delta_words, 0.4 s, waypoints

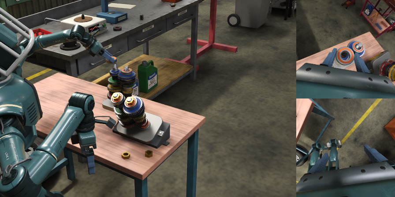R -214 761 1033, -1 100 0, 32 0 -95, 110. L -201 714 1806, 69 70 21, 29 -1 -96, 54. Base. Camera 985, -1 46 89, 100 2 0

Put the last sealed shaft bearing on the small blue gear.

R right 0 L right 10 down 6 away 3 ccw 1 close 10 B500500500
